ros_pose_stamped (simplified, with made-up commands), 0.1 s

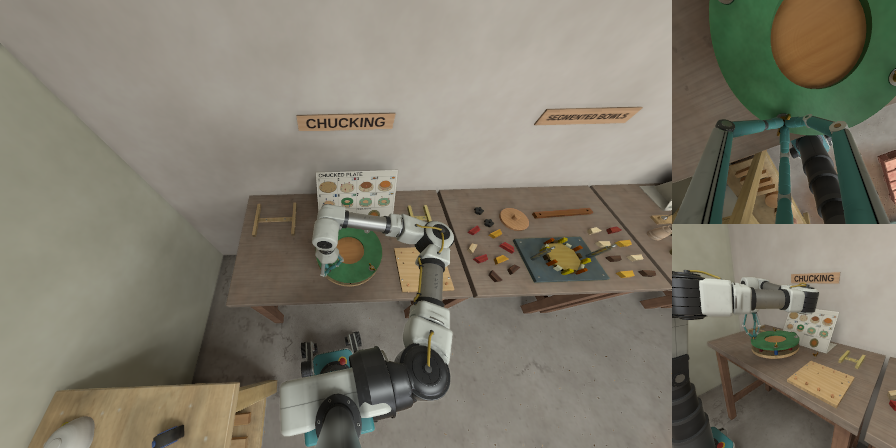R 427 -43 113, 0 0 -100, -87 -49 0, 3, tips 0 -8 197, 7 5 197, -6 5 197. Base. Head -10 58. Camera 89 -19 1007, 52 -9 -85, -17 -98 0
pose: {position: {x: 0.4267, y: -0.0433, z: 0.1131}, orientation: {x: -0.863, y: 0.504, z: -0.002, w: 0.002}}
gripper: {position: 0.0032}
thumb: {thumb_x: 0.0000, thumb_y: -0.0077, thumb_z: 0.1968}
index: {index_x: 0.0068, index_y: 0.0047, index_z: 0.1971}
middle: {middle_x: -0.0064, middle_y: 0.0048, middle_z: 0.1973}
base: {forward: 0.0000, left: 0.0000, turn_left: 0.000}
head: {pan: -0.174, tilt: 1.012}

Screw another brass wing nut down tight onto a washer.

pose: {position: {x: 0.4272, y: -0.0435, z: 0.1112}, orientation: {x: -0.659, y: 0.752, z: -0.001, w: 0.001}}
gripper: {position: 0.0204}
thumb: {thumb_x: 0.0000, thumb_y: 0.0111, thumb_z: 0.1891}
index: {index_x: -0.0163, index_y: -0.0092, index_z: 0.1851}
middle: {middle_x: 0.0180, middle_y: -0.0106, middle_z: 0.1848}
base: {forward: -0.0001, left: 0.0001, turn_left: 0.000}
head: {pan: -0.173, tilt: 1.012}
